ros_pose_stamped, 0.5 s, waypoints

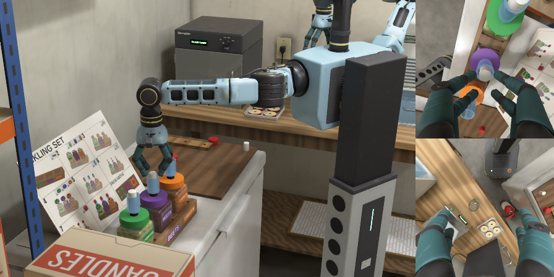R 347 -218 358, 0 0 -100, 0 100 0, 112, tips 19 -66 131, 19 66 131, -19 66 131, -19 -66 131. L 41 697 213, 0 0 -100, 57 82 0, 28, tips 19 23 131, 19 -21 131, -19 -19 130, -19 19 130. Base. Camera -1202 1355 905, 76 -51 -40, -56 -83 0
right_pose: {position: {x: 0.3469, y: -0.2181, z: 0.3585}, orientation: {x: 0.000, y: -1.000, z: 0.000, w: 0.000}}
right_gripper: {position: 0.1117}
right_thumb: {thumb_x: 0.0186, thumb_y: -0.0659, thumb_z: 0.1312}
right_index: {index_x: 0.0186, index_y: 0.0657, index_z: 0.1312}
right_middle: {middle_x: -0.0186, middle_y: 0.0657, middle_z: 0.1312}
right_ring: {ring_x: -0.0186, ring_y: -0.0657, ring_z: 0.1312}
left_pose: {position: {x: 0.0413, y: 0.6965, z: 0.2126}, orientation: {x: -0.297, y: -0.955, z: 0.001, w: 0.000}}
left_gripper: {position: 0.0277}
left_thumb: {thumb_x: 0.0187, thumb_y: 0.0226, thumb_z: 0.1314}
left_index: {index_x: 0.0186, index_y: -0.0212, index_z: 0.1308}
left_middle: {middle_x: -0.0186, middle_y: -0.0190, middle_z: 0.1300}
left_ring: {ring_x: -0.0186, ring_y: 0.0191, ring_z: 0.1300}
base: {forward: 0.0000, left: 0.0000, turn_left: 0.000}

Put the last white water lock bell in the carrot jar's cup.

right_pose: {position: {x: 0.3469, y: -0.2182, z: 0.3584}, orientation: {x: 0.000, y: -1.000, z: -0.001, w: 0.001}}
left_pose: {position: {x: 0.0495, y: 0.6894, z: 0.2355}, orientation: {x: -0.314, y: -0.950, z: 0.001, w: -0.004}}
left_gripper: {position: 0.0322}
left_thumb: {thumb_x: 0.0187, thumb_y: 0.0245, thumb_z: 0.1313}
left_index: {index_x: 0.0186, index_y: -0.0242, index_z: 0.1308}
left_middle: {middle_x: -0.0186, middle_y: -0.0237, middle_z: 0.1310}
left_ring: {ring_x: -0.0186, ring_y: 0.0238, ring_z: 0.1310}
base: {forward: 0.0000, left: 0.0001, turn_left: 0.000}
